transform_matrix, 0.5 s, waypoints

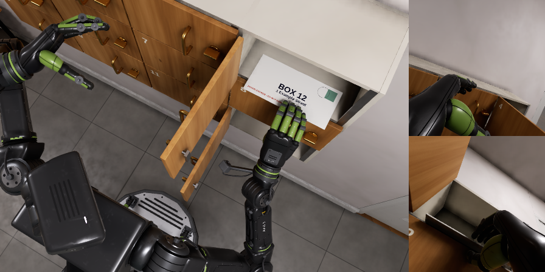R 488 -305 1335, 99 11 0, 0 0 100, 23, tips 15 26 124, 21 64 125, 4 65 125, -13 66 122, -28 68 109. L 322 70 1533, 30 -92 -25, -89 -17 -42, 96, tips 15 12 123, 21 -106 124, 4 -106 125, -13 -107 122, -28 -104 102. Camera 112 -298 2163, 26 15 -95, 48 -88 -1
right matrix: -0.110 0.002 0.994 0.488 0.994 0.002 0.110 -0.305 -0.001 1.000 -0.002 1.335; gripper: 0.023; thumb: 0.015 0.026 0.124; index: 0.021 0.064 0.125; middle: 0.004 0.065 0.125; ring: -0.013 0.066 0.122; little: -0.028 0.068 0.109
left matrix: -0.347 -0.890 0.297 0.322 -0.349 -0.171 -0.921 0.070 0.871 -0.423 -0.251 1.533; gripper: 0.096; thumb: 0.015 0.012 0.123; index: 0.021 -0.106 0.124; middle: 0.004 -0.106 0.125; ring: -0.013 -0.107 0.122; little: -0.028 -0.104 0.102

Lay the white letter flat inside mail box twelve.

right matrix: -0.111 0.002 0.994 0.490 0.994 -0.001 0.111 -0.306 0.001 1.000 -0.002 1.335; thumb: 0.015 0.028 0.125; index: 0.021 0.066 0.125; little: -0.028 0.068 0.110
left matrix: -0.348 -0.889 0.297 0.321 -0.348 -0.171 -0.922 0.069 0.870 -0.424 -0.250 1.533
